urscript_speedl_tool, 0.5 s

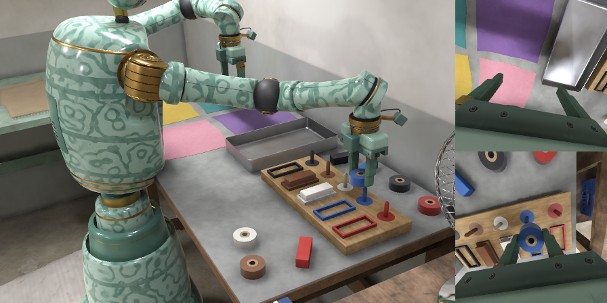R 269 579 967, -1 100 -1, 41 -1 -91, 45. L -19 489 1446, 0 100 0, 41 0 -91, 110. Base. Camera 689, -3 45 89, 100 8 0

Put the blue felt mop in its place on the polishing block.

speedl(in_tool([0.041, -0.009, 0.036, -0.01, 0.01, 0.00]), a=5) # right
rq_move(163) # right
speedl(in_tool([0.000, 0.000, 0.000, 0.00, 0.00, 0.00]), a=5) # left
rq_move(0) # left
set_base([0.000, -0.001, 0.000])
